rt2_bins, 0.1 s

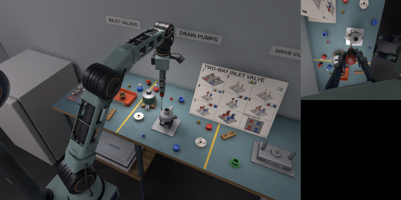R 554 -98 252, 1 0 -100, -94 -33 0, 31. Base. Camera -159 -410 868, 65 35 -68, 46 -89 -2

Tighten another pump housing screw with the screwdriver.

0 128 128 128 129 128 170 255 128 128 128
